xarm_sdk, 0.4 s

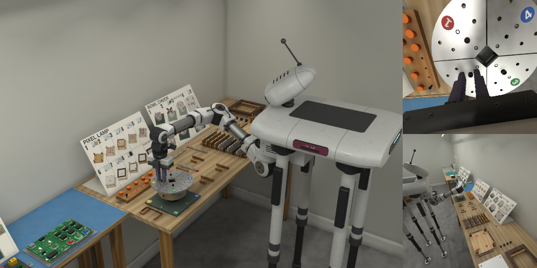R 646 270 986, 1 1 -100, -99 -13 -1, 17. Base. Camera -488 1559 2063, 51 -73 -45, -82 -57 -2
arm.set_servo_cartesian([645.8, 269.9, 986.4, -179.6, 0.4, -82.5])
arm.set_gripper_position(135)
base.move(0.0, 0.0, 0.0)

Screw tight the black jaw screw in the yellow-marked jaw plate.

arm.set_servo_cartesian([644.6, 270.2, 986.0, -179.9, 0.2, -51.1])
